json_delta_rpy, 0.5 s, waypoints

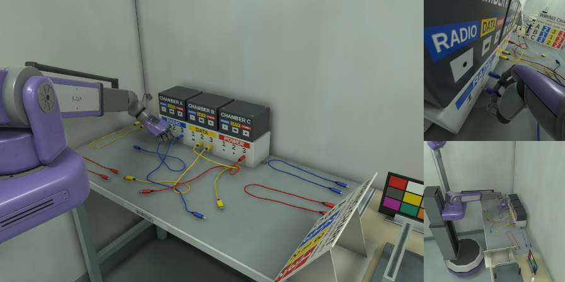R 669 323 784, 41 6 -91, 15 -99 0, 0, tips 18 37 104, 19 58 103, 7 32 70, -8 29 64, -17 31 57. Base. Camera -95 -701 1423, 62 63 -46, 70 -71 -2

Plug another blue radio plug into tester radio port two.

{"arm": {"position": {"x": -5.2, "y": -0.9, "z": -0.3}, "rotation": {"roll": 0.0, "pitch": 0.1, "yaw": 0.0}, "thumb": {"thumb_x": 1.0, "thumb_y": 1.0, "thumb_z": -0.9}, "index": {"index_x": 0.0, "index_y": -3.1, "index_z": -0.9}, "middle": {"middle_x": 0.0, "middle_y": 0.0, "middle_z": 2.0}, "ring": {"ring_x": 0.1, "ring_y": 0.8, "ring_z": -0.2}, "little": {"little_x": 1.1, "little_y": -0.6, "little_z": 1.6}}, "base": {"forward": -0.1, "left": 0.5, "turn_left": 0.0}}
